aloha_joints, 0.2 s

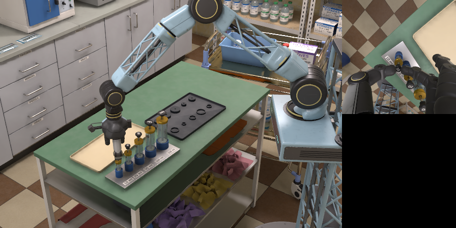R joints 7 49 22 90 -24 46 100, 794 107 131, 0 0 -100, 27 -96 0, 10, tips 0 -19 158, 30 95 176, 0 14 160, -30 95 176. Torso joints 625. Camera 464 1643 1300, 6 -84 -53, -100 -7 0
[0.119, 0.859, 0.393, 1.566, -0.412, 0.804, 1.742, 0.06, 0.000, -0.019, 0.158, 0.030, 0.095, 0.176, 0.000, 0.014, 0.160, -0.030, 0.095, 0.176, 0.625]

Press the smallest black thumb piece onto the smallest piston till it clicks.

[0.121, 0.841, 0.396, 1.565, -0.402, 0.821, 1.735, 0.00, 0.000, -0.009, 0.153, 0.030, 0.095, 0.176, 0.000, 0.000, 0.152, -0.030, 0.095, 0.176, 0.625]
